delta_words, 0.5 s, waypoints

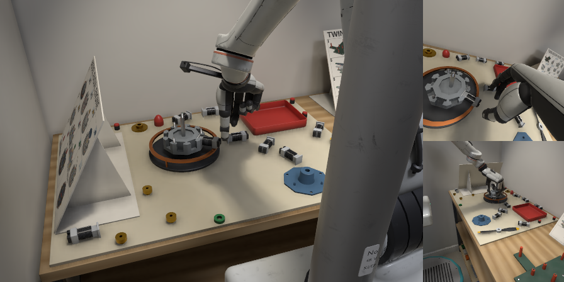R 37 513 933, -8 100 4, 26 -2 96, 51, tips 21 24 179, 32 113 182, 9 80 166, -14 57 94, -31 55 85. Base. Camera 628, -1 52 86, 100 2 0

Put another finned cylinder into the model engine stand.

R right 0 open 46t500460496i490536494m500482440l500500500 B500500500
